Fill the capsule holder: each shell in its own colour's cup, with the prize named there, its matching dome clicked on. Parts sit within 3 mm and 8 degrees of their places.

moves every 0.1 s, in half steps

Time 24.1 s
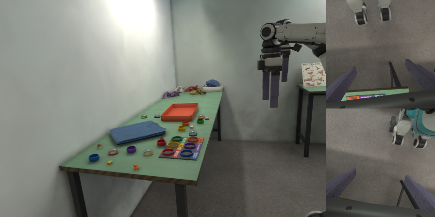C514 R651544527500600500475500403128e717509544 L600555451500600500475500403128e639504389

hold
R500496500 L500496500
R500484500e500484500 L500486500e500484500
R500470500e500468500 L500470500e500468500
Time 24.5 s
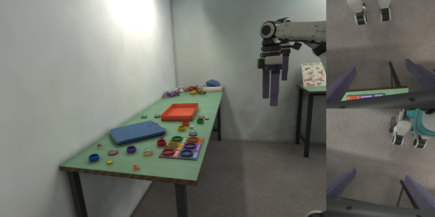C514 R651542527500600500475500403128e717507544 L600553451500600500475500403128e639503389

R500458500e500458500 L500458500e500460500
R500450500e497456497 L500450500e501460503
R500450500e497456497 L500450500e500460504
R500458500e500458500 L500456500e499460502
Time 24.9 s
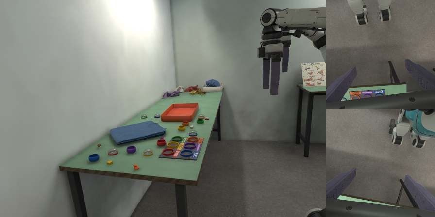C514 R651531527500600500475500403128e716498543 L600542451500600500475500403128e639494390

R500462500e502460501 L500462500e500458500
R500460500e500460500 L500460500e500458500
R500460500e500460500 L500460500e500460500
R500460500e500460500 L500460500e500460500
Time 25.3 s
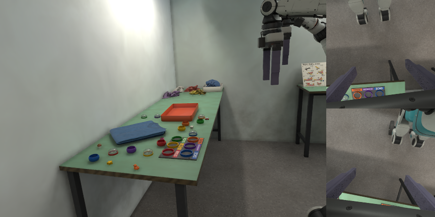C514 R651522527500600500475500403128e716489543 L600533451500600500475500403128e639485390

R500460500e500460500 L500462500e500460500
R500462500e500460500 L500462500e498460499
R500466500e501462503 L500466500e499460497
R500478500e504468506 L500478500e500464496
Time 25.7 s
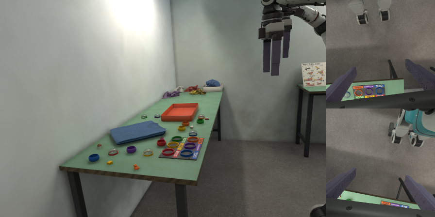C514 R651515527500600500475500403128e716480544 L600526451500600500475500403128e639476390

R500492500e502484505 L500490500
hold
L500500500
hold
hold
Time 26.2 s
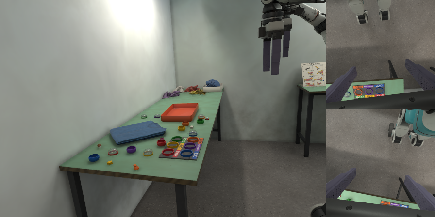C514 R651514527500600500475500403128e717478544 L600525451500600500475500403128e639473389

B501500499
B507500493
B518500482
B531499471
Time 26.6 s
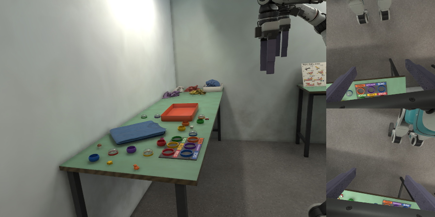C514 R650514530500600500472500404128e716478545 L596524456500600500472500404128e635473392

R497502503 B543498460
L497502503 B551498451
B558497445
B562497441
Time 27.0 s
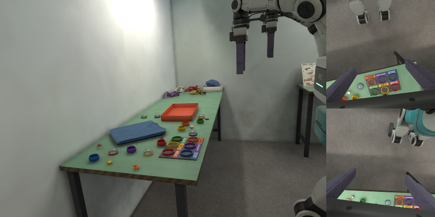C514 R643514545500600500458500409128e712478549 L579525481500600500457500409128e609473409

R499500502 L499500504 B564497439
B563496439
B560496442
B554497447
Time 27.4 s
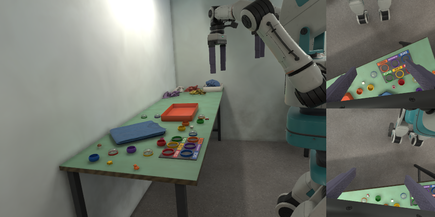C514 R639514565500600500442500419128e707478556 L564525513500600500442500419128e581474438

B546498455
B537499465
L501498496 B526499475
R501498498 B513500487
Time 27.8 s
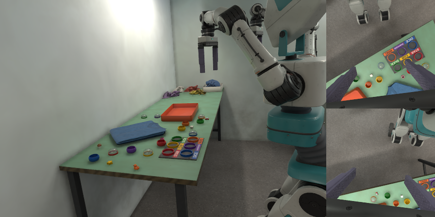C514 R638514576500600500434500425128e705478561 L558525531500600499434500425128e566474457

R501498498 L501498496 B506500497
B510500504
B522500509
B535501512
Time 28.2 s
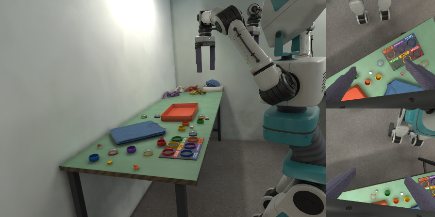C514 R632514579500600500435500424128e700478564 L553524533500600500435500424128e562473460

B547501515
B555501518
B560501520
B563501522
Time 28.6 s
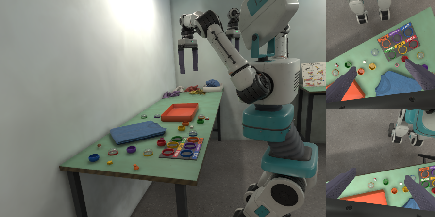C514 R606514594500600500440500420128e677478582 L530525544500600500440500420128e545473470

R498500499 B565501522
B564501522
B559501520
L501500498 B553501518
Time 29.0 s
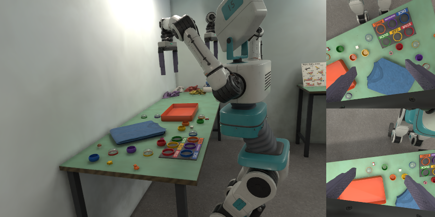C514 R580514607500600500444500417128e648478601 L506525553500600500444500417128e523473481

B545501516
L503498499 B536501513
B524500508
B512500504
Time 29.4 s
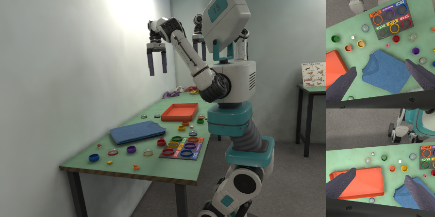C514 R561514615500600500448500415128e630478612 L490525557501600500448500415128e510473486

hold
hold
hold
hold
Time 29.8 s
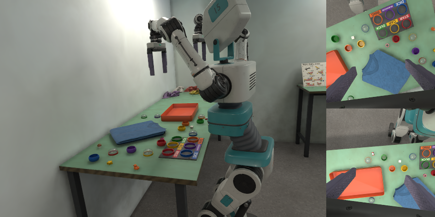C514 R561514615500600500448500415128e629478612 L490525557500600500448500415128e510473487

hold
hold
hold
R501500503
R503502508499504502500
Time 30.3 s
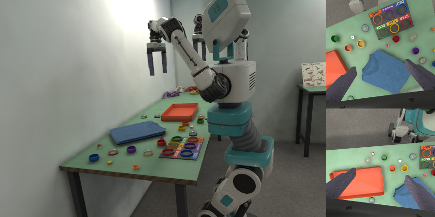C514 R561514615500600500448500415128e629478612 L490525557500600500448500415128e510473487

R510504517501510503500
R517506528500514504500
R523510539500518506500
R530516549501524509500
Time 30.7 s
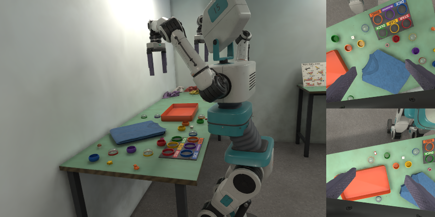C514 R566516622496600500438498422128e634482614 L490525557500600500448500415128e509473487

R533522556500528511500e548536515
R536530562498532510500e549544517
R539540565496534511500e547556523
R537552564496536511500e548568526
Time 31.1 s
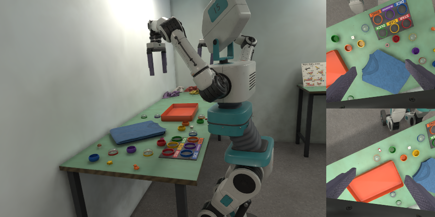C514 R574523635487599500421489440128e645492618 L490525557500600500448500415128e509473486

R531562562494536510500e540576529
R521572556492534510500e532586532
R508584551490532509500e521592534
R490590541490528509500e507596535
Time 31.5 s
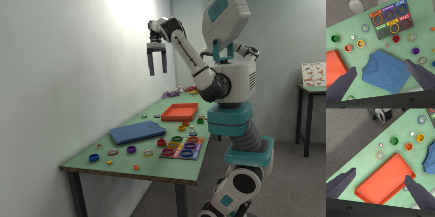C514 R578540647478598498410479462128e652511625 L490525557500600500448500415128e509473487

R472592527490524509500e492596536
R454592514491518507500e476600538
R437592496491508505500e458592539
R424592476491498501500e445584534 Le500500500
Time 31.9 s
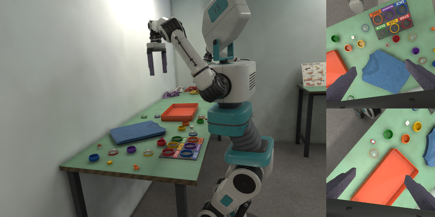C514 R566561649473596493408472474128e647533633 L490525557500600500448500415128e510473487

R423588456491486496500e434572532
R424578442493476495500e429556526
R431574431495472491500e427544520
R435564426499468493500e422532516
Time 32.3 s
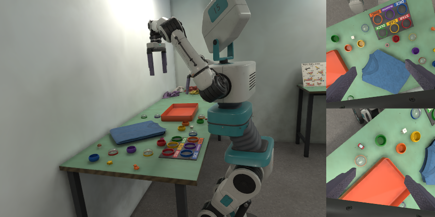C514 R552576638479596484411474462128e632546640 L490525557500600500448500415128e510473487

R438554423501468492500e424524513
R444546424505468493500e425516509
R449540428507468494500e422508506
R456534433509468495500e424500502
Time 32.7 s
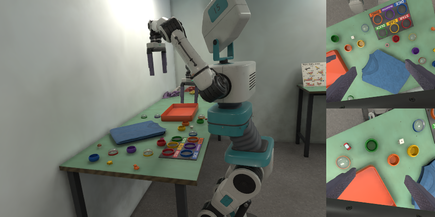C514 R537588620490598484424482438128e615550642 L490525557500600500448500415128e510473487

R463528438511470494500e429494500
R471524443513472494500e439494497
R476520452512476496500e444490495
R481516460512478496500e452486496
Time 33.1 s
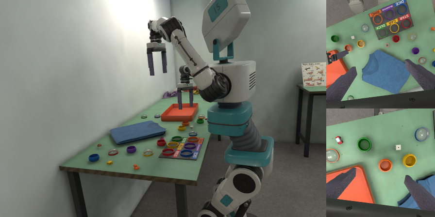C514 R531592610496600491436491424128e600549642 L490525557500600500448500415128e509473486

R487514469510480497500e461486495
R490510477510484497500e466492493
R492508482507488499500e474492494
R494506487505492498500e484490498
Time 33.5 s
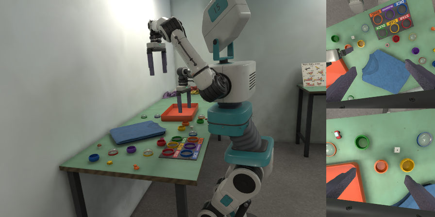C514 R528595604500600499447499415128e592546641 L490525557500600500448500415128e509473487

R498504495504496500500
R499500497
hold
hold
hold
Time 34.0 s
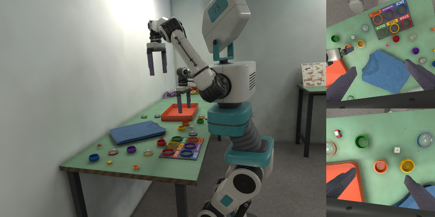C514 R528595603500600500448500415128e591545641 L490525557500600500448500415128e509474487

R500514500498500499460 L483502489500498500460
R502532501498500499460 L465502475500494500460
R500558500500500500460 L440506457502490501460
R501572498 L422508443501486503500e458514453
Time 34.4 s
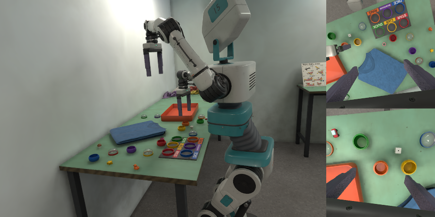C514 R528602603500600500448500415122e592548641 L483525552500600500451500413109e506474482

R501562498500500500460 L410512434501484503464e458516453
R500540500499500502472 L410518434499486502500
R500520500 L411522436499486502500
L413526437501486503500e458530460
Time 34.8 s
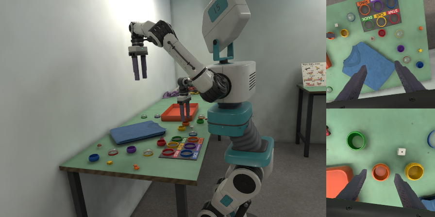C514 R529612603500600499448499415073e593552641 L463529539499600501461500408073e497478473

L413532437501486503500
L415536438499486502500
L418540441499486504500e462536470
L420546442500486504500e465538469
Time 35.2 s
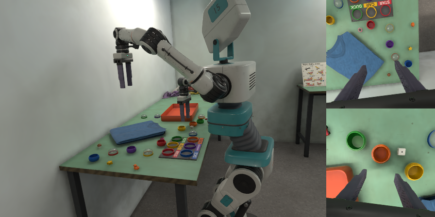C514 R528612603500600499448499415073e594552641 L444537526497600501471500404073e488486466

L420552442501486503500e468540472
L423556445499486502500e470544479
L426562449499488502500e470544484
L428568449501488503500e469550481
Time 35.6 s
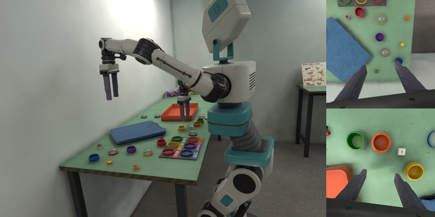C514 R528612603500600500448499415073e594552641 L429547516496600501481500402073e481496461

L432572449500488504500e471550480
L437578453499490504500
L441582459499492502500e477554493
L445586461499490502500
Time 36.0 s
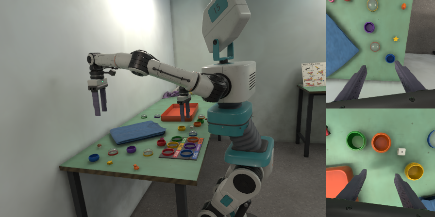C514 R528612603500600499448499415073e594552641 L412566504495600501489500401073e475507459

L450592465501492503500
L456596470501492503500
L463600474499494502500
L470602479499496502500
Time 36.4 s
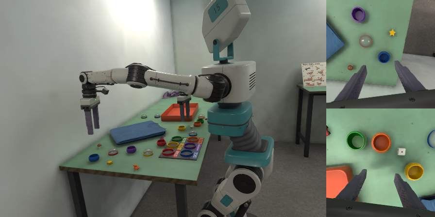C514 R528612603500600500448499415073e594552641 L403584498494600501495500400073e471519459

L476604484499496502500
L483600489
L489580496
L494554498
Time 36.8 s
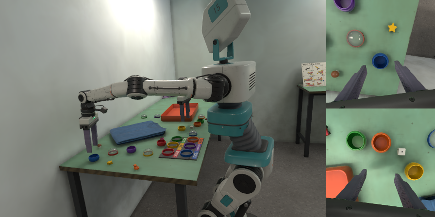C514 R528612603500600500448499415073e594552641 L398608495494600500497500400073e469530462

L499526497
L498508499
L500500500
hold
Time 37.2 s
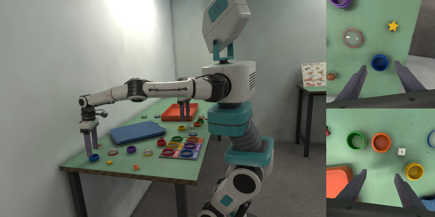C514 R528612603500600500448499415073e594552641 L398612495493600500497500400073e469532462

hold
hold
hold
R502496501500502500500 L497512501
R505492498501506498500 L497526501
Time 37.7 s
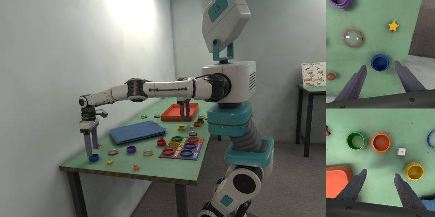C514 R528612603500600499448499415073e594552641 L398612495493600500497500400073e469533462

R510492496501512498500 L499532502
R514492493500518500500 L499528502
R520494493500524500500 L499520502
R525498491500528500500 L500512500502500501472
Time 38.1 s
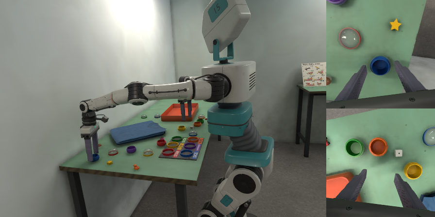C514 R532610602500600500437500423073e595552641 L398619495493600500497500400073e469536464

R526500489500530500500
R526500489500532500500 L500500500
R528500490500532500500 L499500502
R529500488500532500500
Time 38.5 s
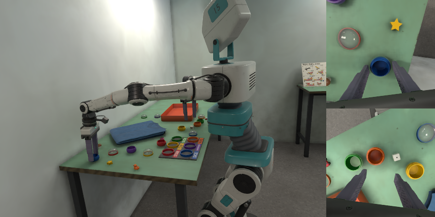C514 R537610599500600500422500437073e599552642 L398619495493600501497501400061e469536463

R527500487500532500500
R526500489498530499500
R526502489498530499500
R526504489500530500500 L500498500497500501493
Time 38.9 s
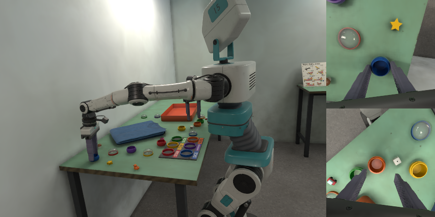C514 R543610596500600500408499460073e603552642 L398619495493600501497501400051e469536463

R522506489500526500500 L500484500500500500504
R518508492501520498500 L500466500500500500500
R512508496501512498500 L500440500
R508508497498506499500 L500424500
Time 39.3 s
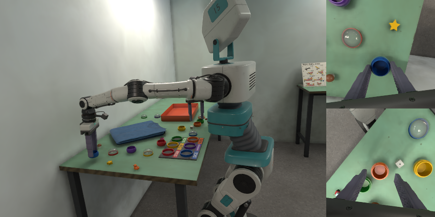C514 R547611595500600500403500475073e605553642 L398612495493600500497500400050e469532462

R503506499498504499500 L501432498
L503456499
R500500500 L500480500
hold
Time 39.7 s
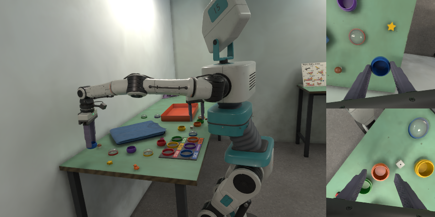C514 R547612594500600500403500477073e605553642 L398601495493600500497500400050e470527461

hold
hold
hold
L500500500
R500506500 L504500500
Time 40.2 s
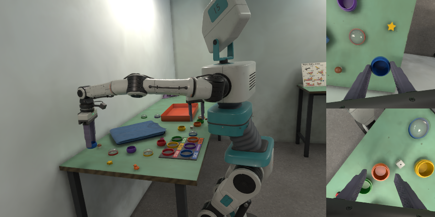C514 R548612594500600500403500477073e605553642 L398601495493600500497500400050e470527462

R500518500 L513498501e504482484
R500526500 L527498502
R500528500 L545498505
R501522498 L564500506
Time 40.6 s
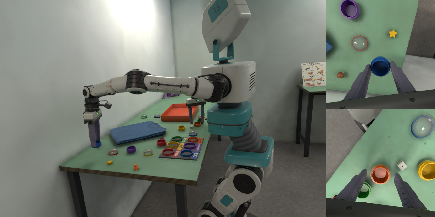C514 R548618594500600500403500477073e606555642 L405601496492600500497500400050e471523455

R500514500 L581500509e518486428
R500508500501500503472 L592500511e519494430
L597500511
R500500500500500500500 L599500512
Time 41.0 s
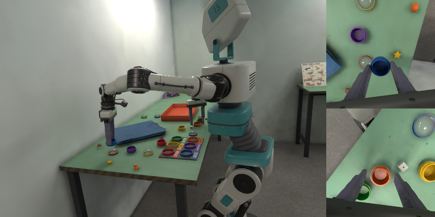C514 R548619594499600500403499477063e606556641 L425601497492600500497500400050e475520440

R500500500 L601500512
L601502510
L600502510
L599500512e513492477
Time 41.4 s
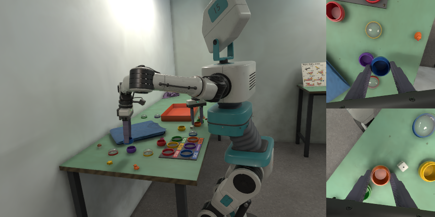C514 R548619594500600500403500477051e606556641 L444601499492600500497500400050e478519431

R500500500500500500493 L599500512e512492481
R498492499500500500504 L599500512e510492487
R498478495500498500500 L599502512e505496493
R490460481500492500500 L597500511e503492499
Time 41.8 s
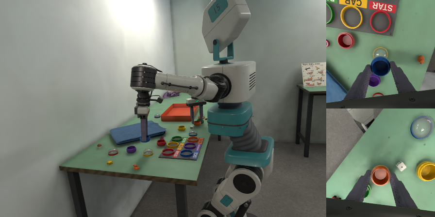C514 R547617594500600500403500476050e605555642 L466601501492600500497500400050e480518428

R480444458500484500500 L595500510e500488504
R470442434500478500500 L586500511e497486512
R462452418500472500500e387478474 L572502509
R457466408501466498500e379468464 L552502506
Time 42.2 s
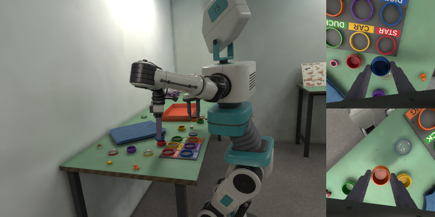C514 R540605579500600500409500458051e587552639 L486601502492600500497500400050e480515430

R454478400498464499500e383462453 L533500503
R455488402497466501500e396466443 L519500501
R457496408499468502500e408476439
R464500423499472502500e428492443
